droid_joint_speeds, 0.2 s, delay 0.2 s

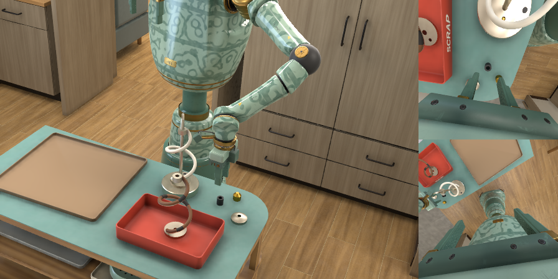R joints 123 10 -90 108 -91 103 -115, 284 24 518, 0 0 -100, 0 -100 0, 110. L joints 49 71 -88 100 85 -66 -22, 331 418 107, 0 1 -100, -97 -25 0, 41. Torso joints 511. Base. Camera 1405 1222 1108, -66 -53 -54, -66 75 6

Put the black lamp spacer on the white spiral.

[0.00, 0.00, 0.00, 0.00, 0.00, 0.00, 0.00, 0.00, -0.08, -0.10, -0.01, -0.17, -0.05, 0.13, -0.07, 0.63, 0.000, 0.000, 0.000, 0.00]
